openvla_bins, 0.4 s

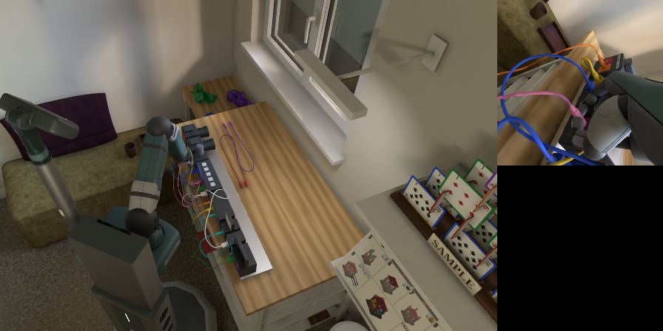R -297 -10 2027, 33 55 77, -32 -70 64, 0, tips 19 36 106, 19 54 109, 7 46 63. Base. Camera 2351, 4 -66 -75

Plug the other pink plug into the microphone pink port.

130 129 128 117 126 123 0 128 128 128 128 128 128 128 128 128 128 128 128
